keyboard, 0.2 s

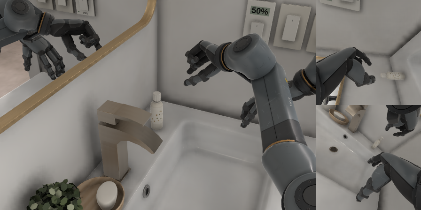R 286 526 697, 0 100 0, -91 0 41, 96, tips 17 -13 122, 29 106 123, 6 107 125, -18 107 121. L 84 420 781, -67 70 22, -8 23 -97, 21, tips 17 -21 124, 26 -72 125, 6 -44 74, -13 -40 67. Camera 625, 0 55 83, 100 0 0

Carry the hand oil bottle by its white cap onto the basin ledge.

esc
